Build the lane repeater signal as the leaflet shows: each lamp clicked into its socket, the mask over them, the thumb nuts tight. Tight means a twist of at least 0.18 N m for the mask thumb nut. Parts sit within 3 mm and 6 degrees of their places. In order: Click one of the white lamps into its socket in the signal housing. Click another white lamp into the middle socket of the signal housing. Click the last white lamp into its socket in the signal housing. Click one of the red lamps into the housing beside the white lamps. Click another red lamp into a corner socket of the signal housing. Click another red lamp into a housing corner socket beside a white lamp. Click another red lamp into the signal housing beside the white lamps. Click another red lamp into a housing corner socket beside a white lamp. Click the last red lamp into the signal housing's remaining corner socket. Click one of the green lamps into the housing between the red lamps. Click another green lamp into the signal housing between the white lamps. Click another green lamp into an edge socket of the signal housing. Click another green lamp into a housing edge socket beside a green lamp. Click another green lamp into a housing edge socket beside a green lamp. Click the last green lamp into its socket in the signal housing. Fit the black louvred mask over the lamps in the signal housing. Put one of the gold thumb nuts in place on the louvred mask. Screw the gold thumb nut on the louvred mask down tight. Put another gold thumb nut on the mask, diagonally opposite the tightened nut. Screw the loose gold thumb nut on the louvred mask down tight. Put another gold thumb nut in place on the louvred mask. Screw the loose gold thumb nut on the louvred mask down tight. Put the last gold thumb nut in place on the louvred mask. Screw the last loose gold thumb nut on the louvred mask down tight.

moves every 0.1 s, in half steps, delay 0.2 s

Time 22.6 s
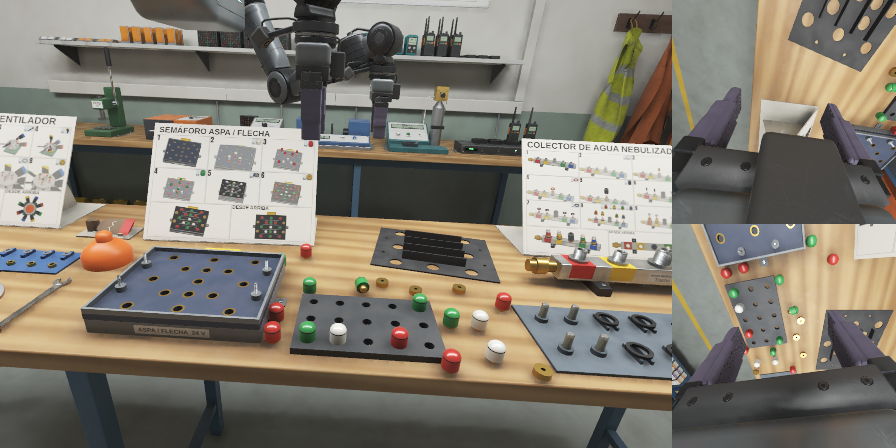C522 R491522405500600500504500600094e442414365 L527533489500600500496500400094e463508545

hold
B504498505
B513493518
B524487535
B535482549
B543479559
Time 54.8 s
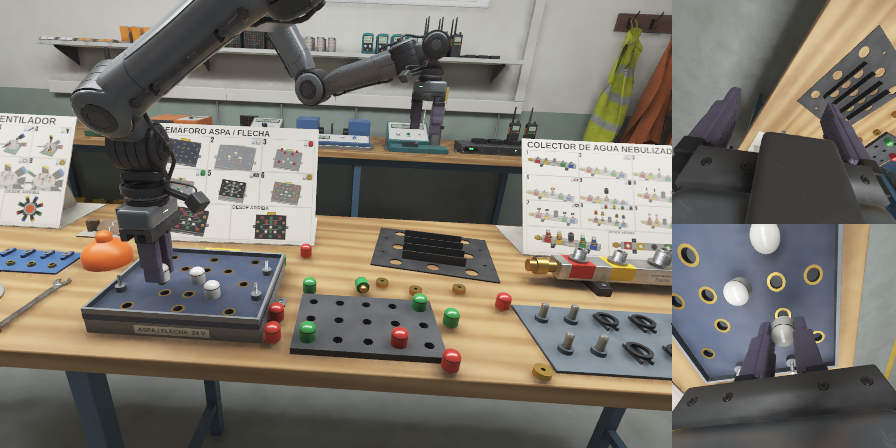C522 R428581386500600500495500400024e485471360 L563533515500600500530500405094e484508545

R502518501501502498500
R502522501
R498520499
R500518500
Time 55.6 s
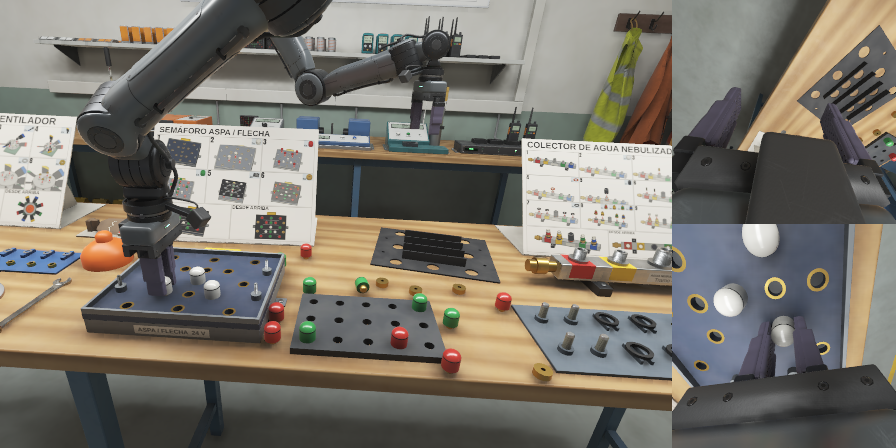C522 R428587386501600500494501400024e484475361 L563533515500600500530500405094e484508545

hold
R500506500
R500498500
hold
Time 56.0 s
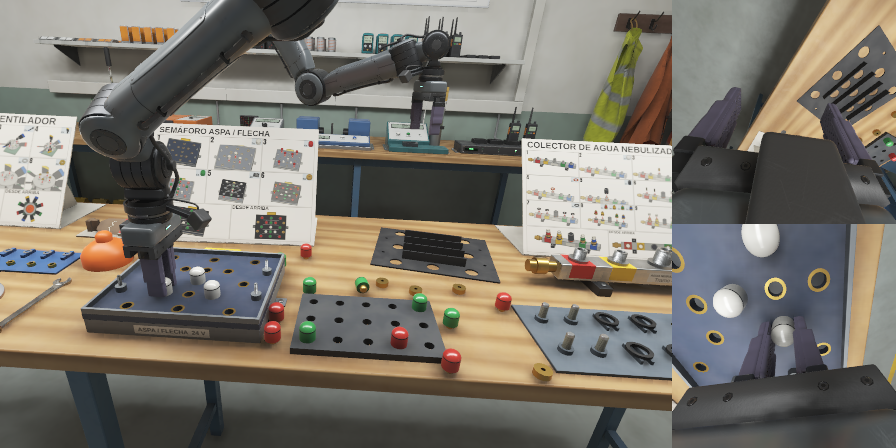C522 R428587386500600500494500400024e485476362 L563533515500600500530500405094e484508545

hold
hold
hold
R500496500500500500515
R500496500500500500507
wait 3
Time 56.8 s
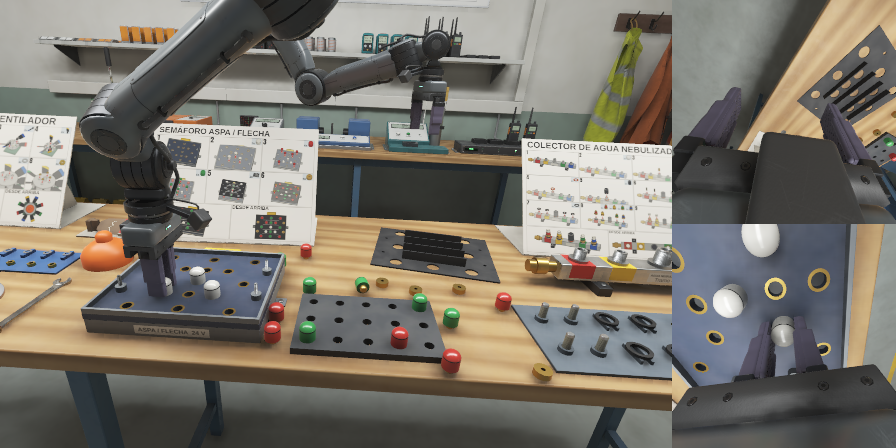C522 R428587386500600500494500400024e485475362 L563533515500600500530500405094e484508545

hold
hold
R500502500
R500488500
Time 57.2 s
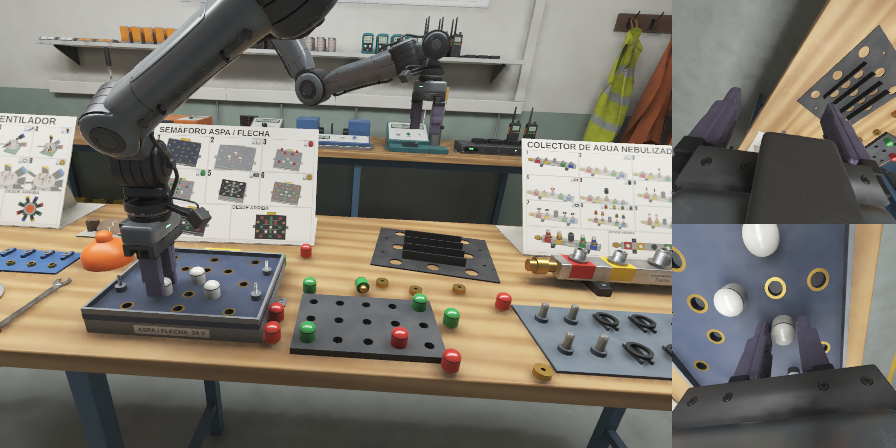C522 R428587386500600500494500400031e485475362 L563533515500600500530500405094e484508545

R500464500
R516446493
R545442480
R575456471500502500510
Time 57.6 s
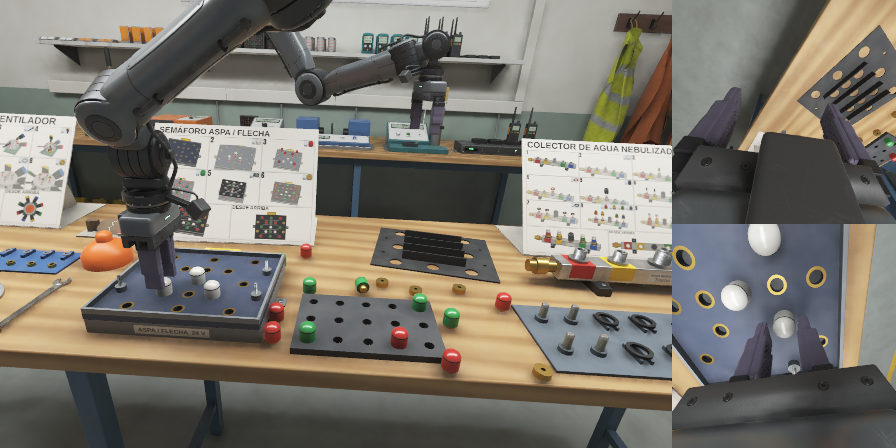C522 R429580386500600500495500400031e487470359 L563533515500600500530500405094e484508545

R592476466500506500500
R596492464500506500500
R597498463500506500500
R598500461500506500500
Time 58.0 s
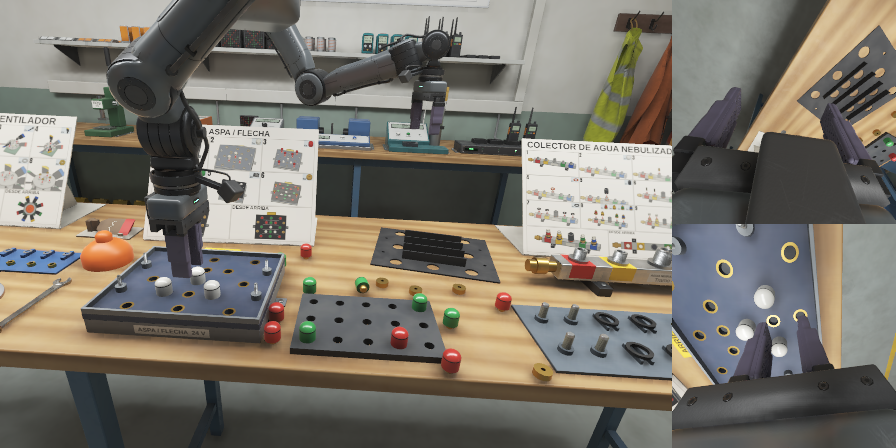C522 R448574378500600500491500400041e496451355 L563533515500600500530500405094e484508545

R600504462500506500500
R593510464
R579520469502504501500
R556532478
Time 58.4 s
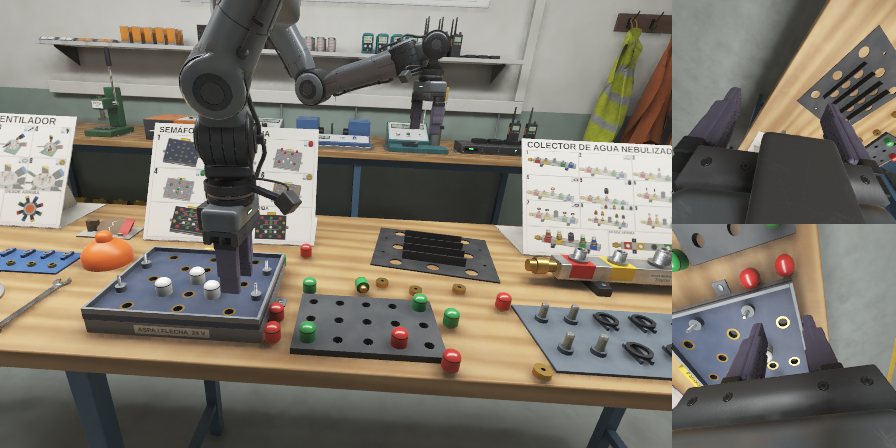C522 R471575369500600500487500401041e500438355 L563533515500600500530500405094e484508545

R530542488
R513538497
R503518500
R500504500498500499500
